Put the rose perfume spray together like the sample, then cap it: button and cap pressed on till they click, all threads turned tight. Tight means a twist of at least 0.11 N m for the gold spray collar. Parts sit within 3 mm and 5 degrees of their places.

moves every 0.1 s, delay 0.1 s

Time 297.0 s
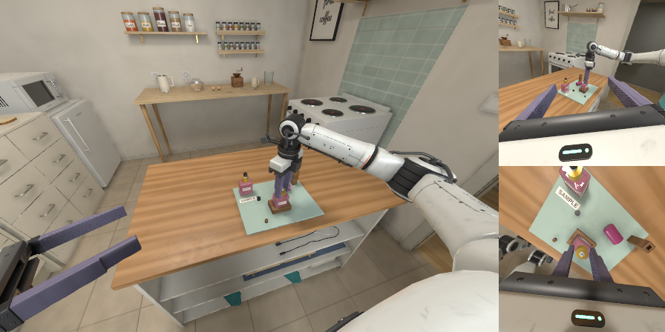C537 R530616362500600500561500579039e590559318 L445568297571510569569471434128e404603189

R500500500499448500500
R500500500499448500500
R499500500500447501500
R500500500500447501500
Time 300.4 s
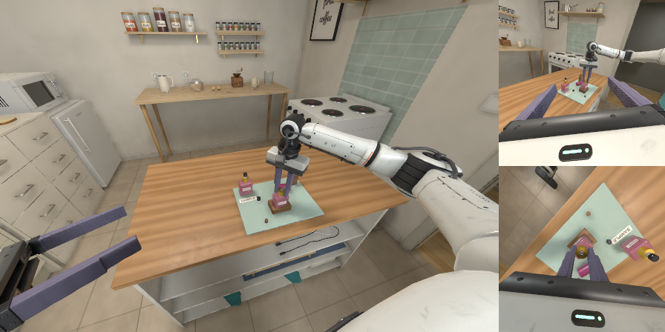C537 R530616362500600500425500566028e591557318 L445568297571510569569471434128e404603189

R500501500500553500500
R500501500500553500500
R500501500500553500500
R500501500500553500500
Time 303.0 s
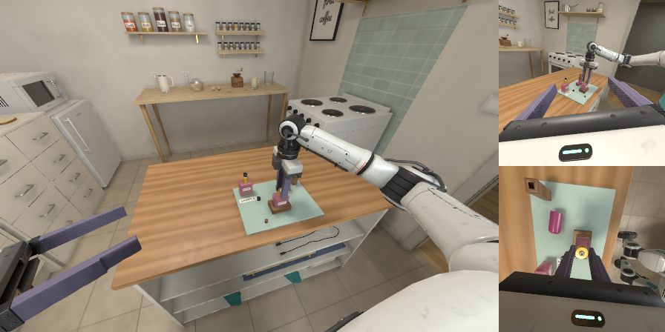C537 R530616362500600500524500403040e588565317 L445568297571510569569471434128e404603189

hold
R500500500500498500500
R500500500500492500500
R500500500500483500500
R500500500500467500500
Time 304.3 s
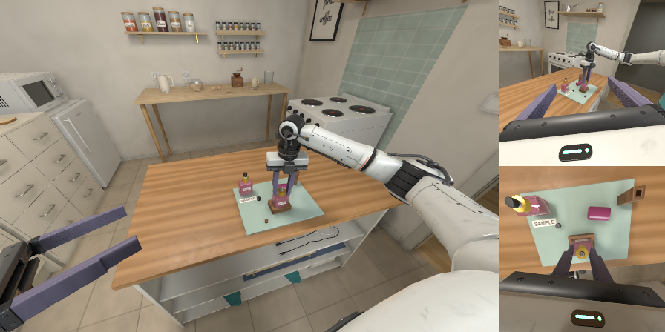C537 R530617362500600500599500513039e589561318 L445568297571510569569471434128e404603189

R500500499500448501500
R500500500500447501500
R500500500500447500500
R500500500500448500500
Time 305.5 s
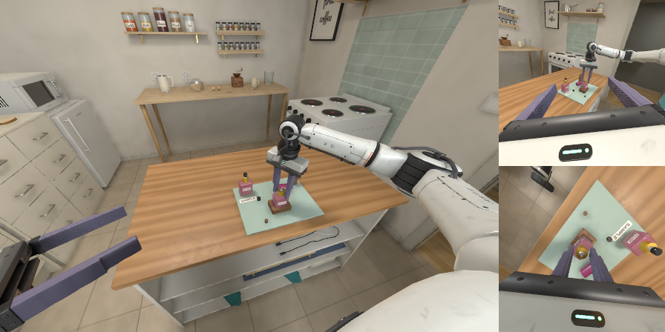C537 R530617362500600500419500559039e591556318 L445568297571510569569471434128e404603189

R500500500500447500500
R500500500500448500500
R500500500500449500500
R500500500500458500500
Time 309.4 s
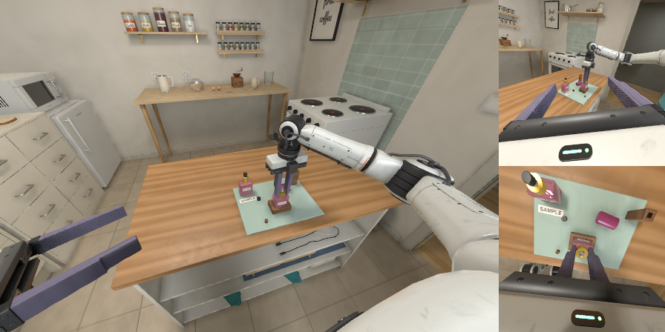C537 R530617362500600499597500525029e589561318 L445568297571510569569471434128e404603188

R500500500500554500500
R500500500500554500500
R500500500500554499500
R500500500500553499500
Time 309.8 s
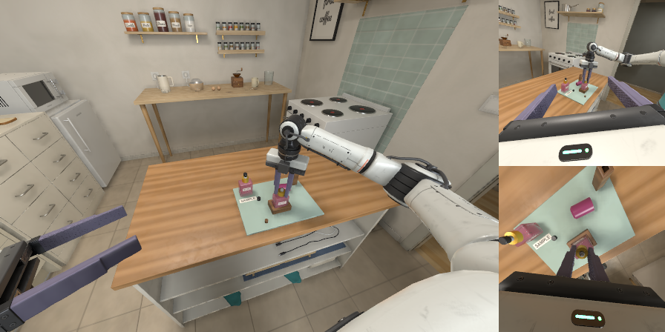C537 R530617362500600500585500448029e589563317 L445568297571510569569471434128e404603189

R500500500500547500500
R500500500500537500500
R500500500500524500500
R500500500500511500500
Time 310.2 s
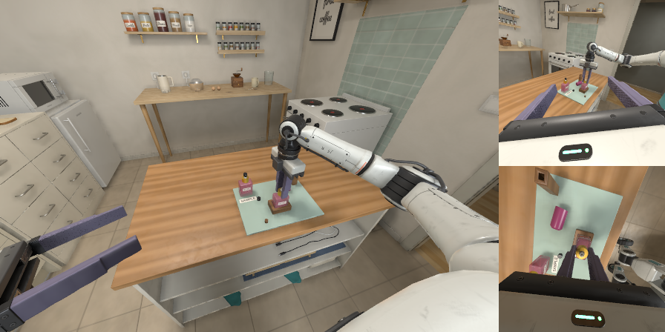C537 R530617362500600500530500405028e588565317 L445568297571510569569471434128e404603189

hold
hold
R500500500500501500515
hold
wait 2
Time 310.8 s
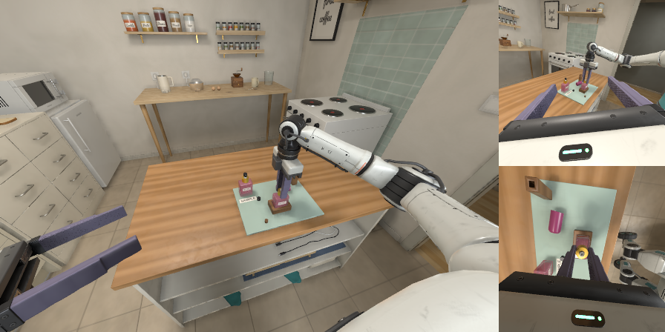C537 R530617362500600500525500403028e588565317 L445568297571510569569471434128e404603189

hold
hold
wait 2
R500493500
R499484501e500487505
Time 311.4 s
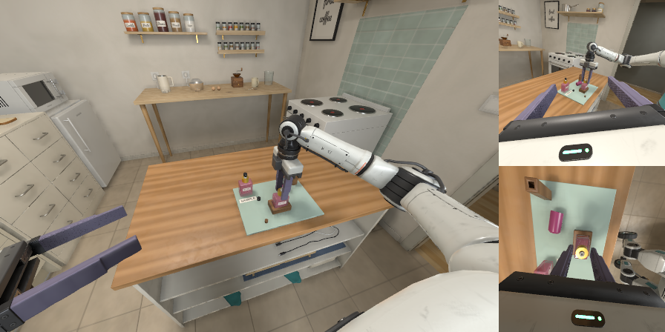C537 R530617362500600500525500403043e588565317 L445568297571510569569471434128e404603189

R495472502e498477509
R491467504500497499500e494472511
R488474506500483498500e488472512
R487486507501467496500e485481510
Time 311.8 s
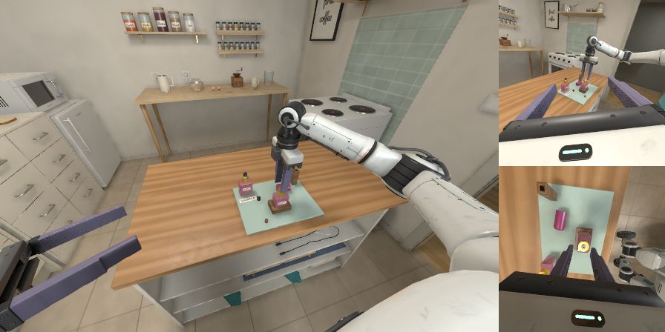C537 R527605363501600500529500404043e585554321 L445567297571510569569471434128e403603189

R489495507503458496500
R492499505504454496500
R494499505505453497500
R494499505505452497500
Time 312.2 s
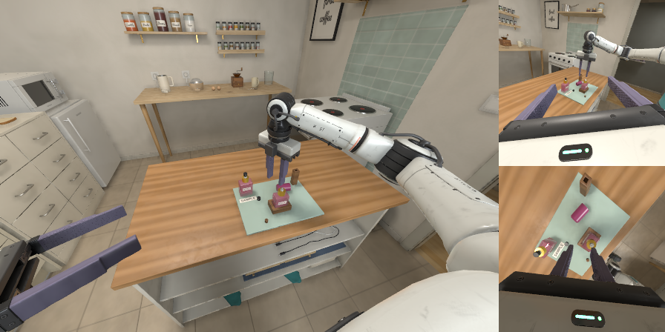C537 R523602366505600505575500434043e582551323 L445567297571510569569471434128e404603189

R494499505506452498500
R493500504506453499500
R492500504505453501500
R490501505505453502500
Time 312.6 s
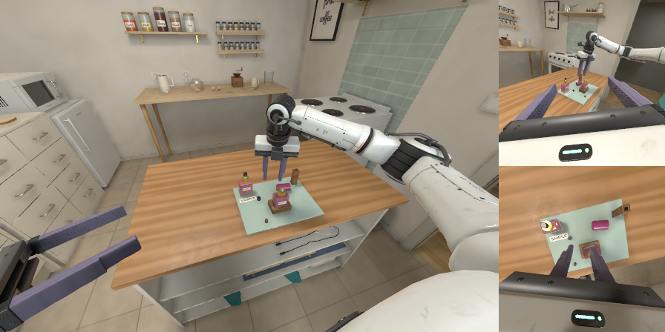C537 R520602368500599516600500500043e585550322 L445567297571510569569471434128e404603189

R486505505505456502500
R483511506504462502500
R483526507502477502500
R485538506501492501500
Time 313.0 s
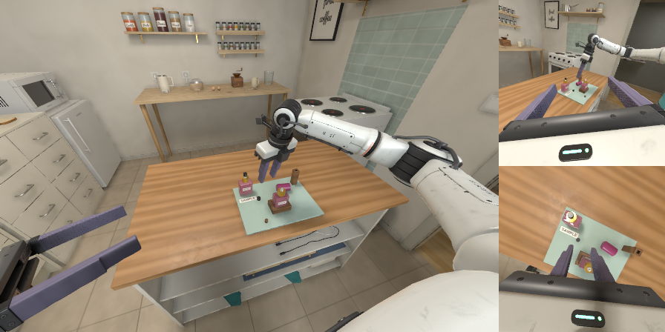C537 R515604370486597519580500560043e588552321 L445567297571510569569471434128e403603189

R491540504
R496533502
R499524501
R500516500
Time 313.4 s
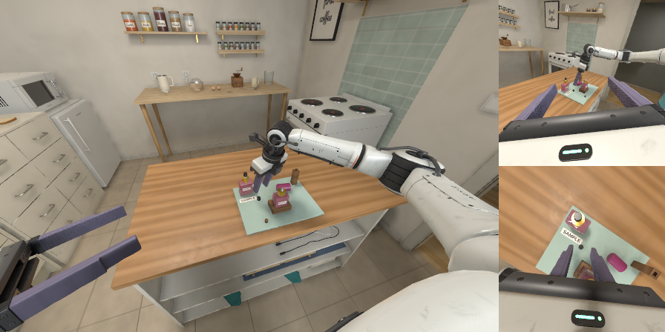C537 R510620372484597518575500566043e585558321 L445567297571510569569471434128e404603189

R500508499
hold
R500500500
hold
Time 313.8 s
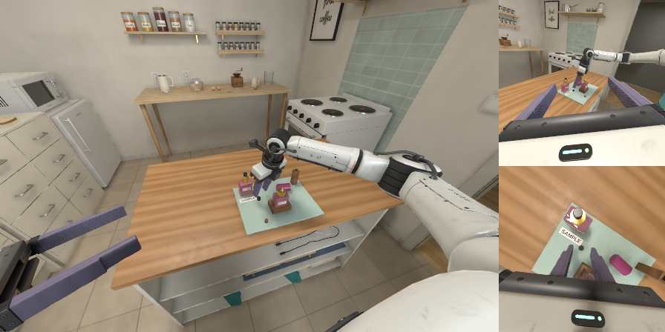C537 R510624372484597518576500566043e585559320 L445567297571510569569471434128e403603189

hold
R499508501500500500489
R498516502
R498522502
R498522502
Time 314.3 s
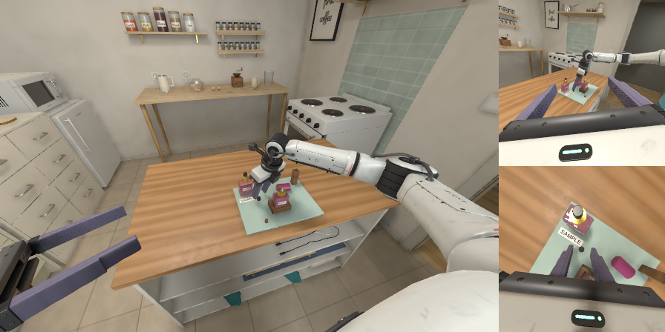C537 R510630373484597518575500566038e584562320 L445567297571510569569471434128e403603189

R498517501
R499509501
R500503501
hold
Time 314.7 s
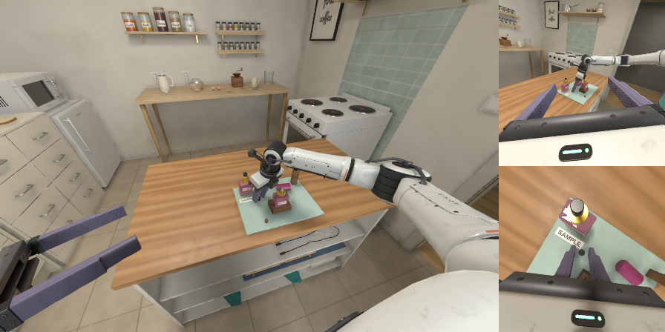C537 R509635373484597518576500566032e583564320 L445567297571510569569471434128e403603189

hold
R500500500
hold
hold
R500500500500499500468
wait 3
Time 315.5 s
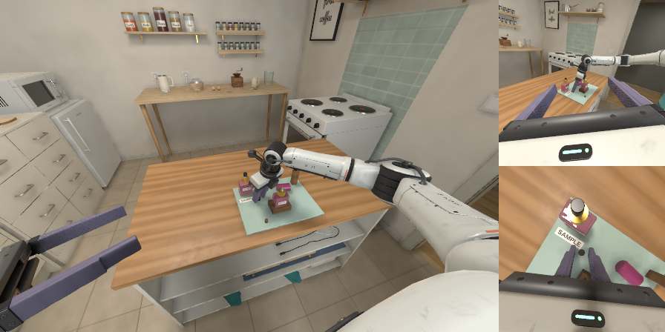C537 R509635373484597518575500566032e583564320 L445567297571510569569471434128e403603189

hold
hold
R500496500
R500488500
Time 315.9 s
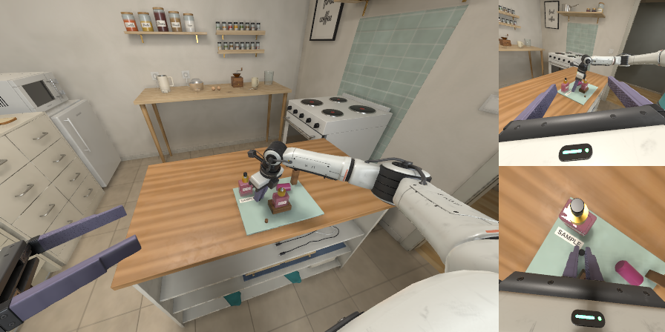C537 R509635373484597518575500566015e583564320 L445567297571510569569471434128e403603189

R504477498
R511466494
R519460490
R525459487
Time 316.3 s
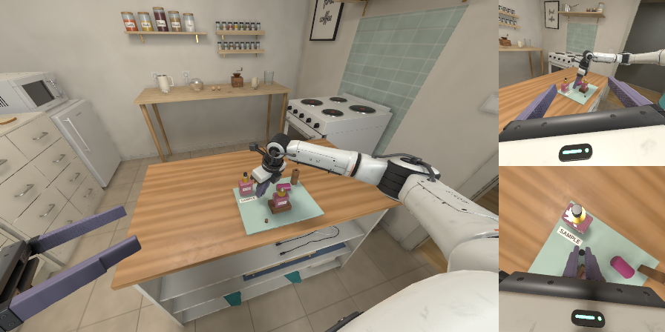C537 R511626372484597519575500566015e586560319 L445567297571510569569471434128e404603189

R527461486
R526464487
R522469489
R519475491
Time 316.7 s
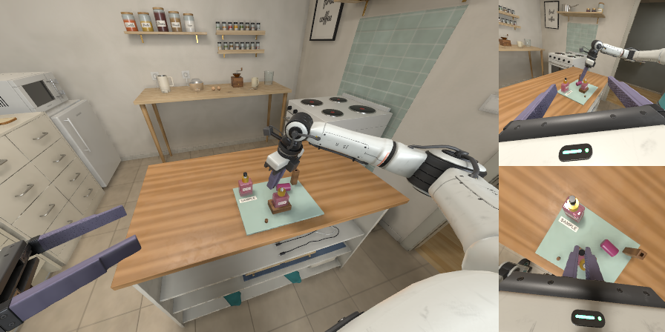C537 R522609366483597519575500566015e598553315 L445567297571510569569471433128e403603189

R515486492
R510498495
R505505498
R502507499
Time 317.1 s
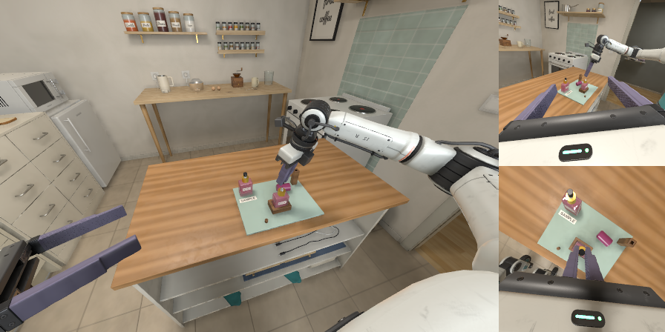C537 R529602363484597519575500566015e603550312 L445567297571510569569471433128e403603189

R500505500
hold
hold
hold
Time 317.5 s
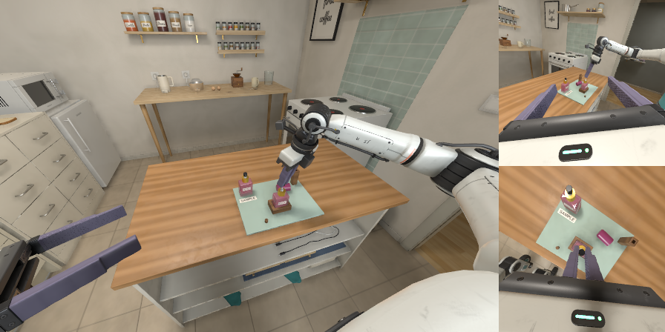C537 R529604363484597518575500566015e604550312 L445567297571510569569471434128e403603189

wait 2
R500503500501500500500
R500506500
R501507500
R501507500
R500507500
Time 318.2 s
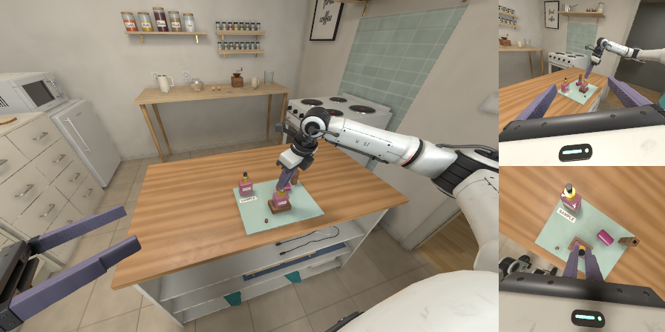C537 R530606363484597519575499566015e604551311 L445567297571510569569471434128e403603189

R500506500
hold
R500502500
R500500500
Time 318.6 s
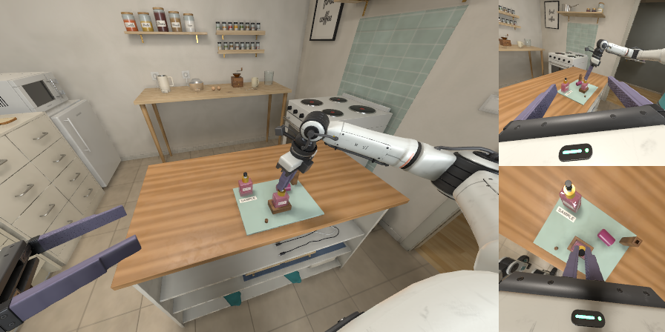C537 R530608363484597519575500566015e604551311 L445567297571510569569471434128e403603189

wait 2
R500503500
R500506500
R500508500
R501509500
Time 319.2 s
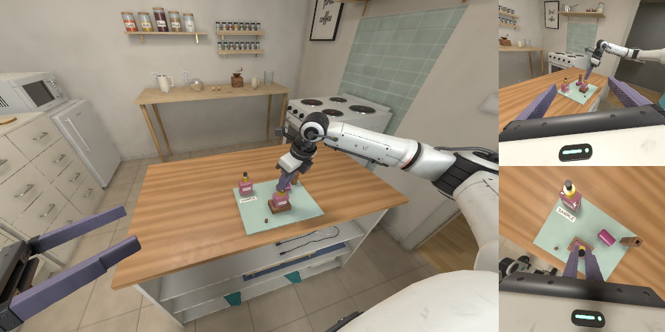C537 R529609363484597519575499566015e604552311 L445567297571510569569471433128e403603189

R501510500
hold
hold
R501505500
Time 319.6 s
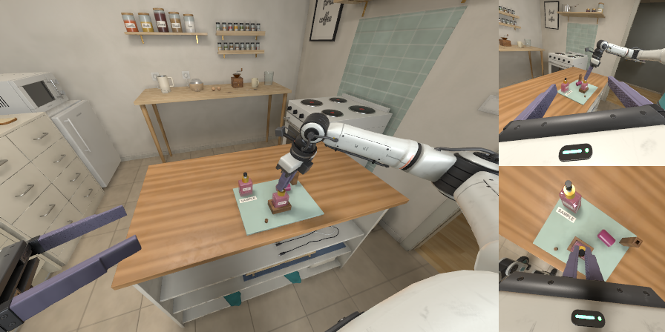C537 R529609363483597520575499566015e605552311 L445567297571510569569471433128e404603189

R501501500
R501498500
R500495500
R500495500
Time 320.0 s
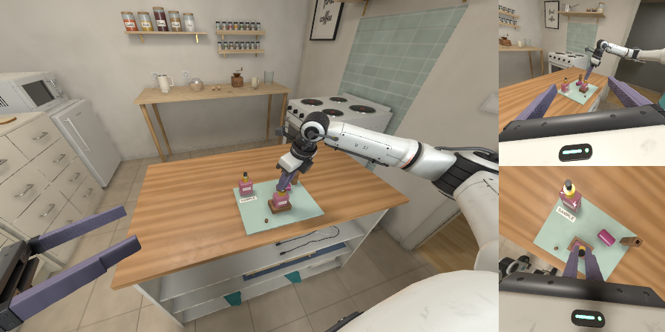C537 R530608363484597519575500566015e604552311 L445567297571510569569471434128e403603189

hold
hold
R500501500
R500504500
hold
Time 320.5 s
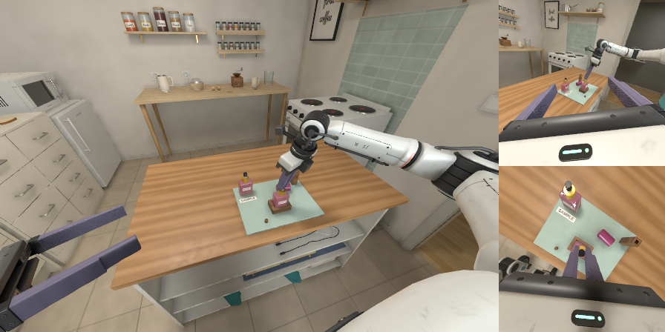C537 R529608363484597519575500566015e604551311 L445567297571510569569471434128e403603189

hold
hold
R500500500500500499515
hold
hold
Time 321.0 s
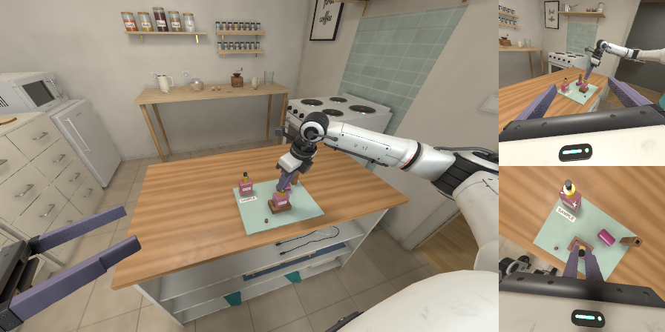C537 R529609363484597519575499566015e604552311 L445567297571510569569471434128e403603189

hold
hold
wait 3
R500492500500500501523
R501485502500500500500
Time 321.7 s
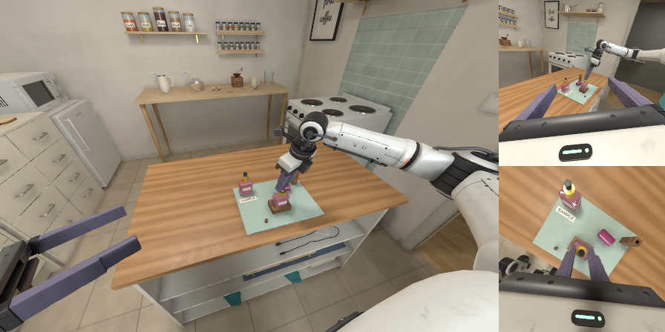C537 R529609363484597519575499566030e604551311 L445567297571510569569471434128e403603189

R502482512498495498500
R502485523496488496500
R503493527494482493500
R504502526492478490500
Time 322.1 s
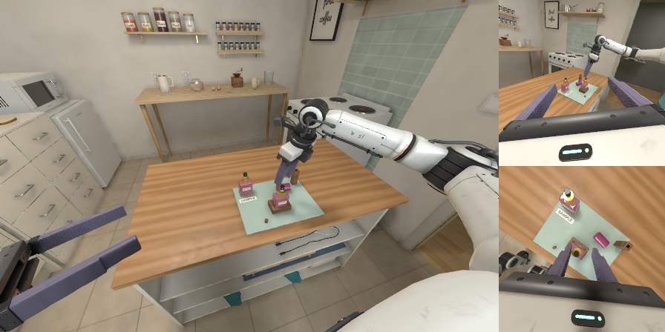C537 R530602370486598513566499575053e596550317 L445567297571510569569471434128e403603189

R505506524493476488500
R505509521494475488500
R506513518495475488500
R506517516497475487500
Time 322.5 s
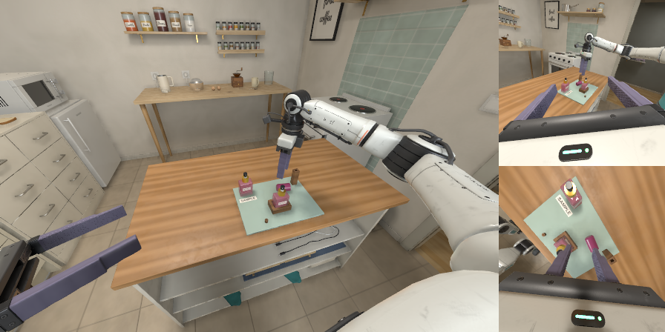C537 R532605379500600499535501594053e579548324 L445567297571510569569471434128e403603189

R505521513498475487500
R504523510499477488500
R504525508500480489500
R503526506501484491500
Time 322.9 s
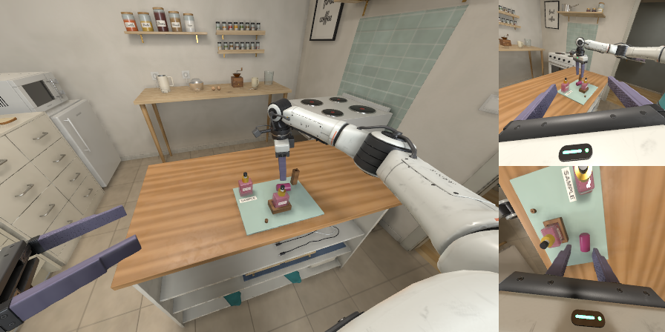C537 R534614384519598499500501600053e568550327 L445567297571510569569471434128e403603189

R501522503501490495500
R501516501501496498500
R501508500
hold
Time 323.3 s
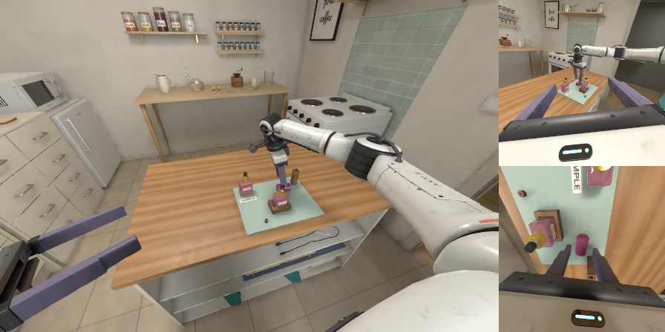C537 R535622386526597503488500599053e567553327 L445567297571510569569471434128e403603189

R500500500500500500500
hold
hold
R501506500
R501513500
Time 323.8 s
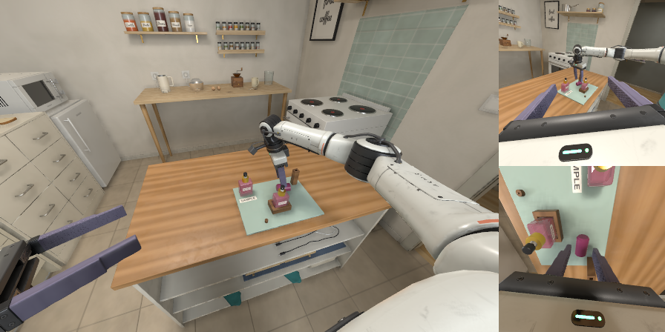C537 R535623386526597503488500599053e566553327 L445567297571510569569471434128e403603189

R502518500
R502519500
R502518501
R502516501
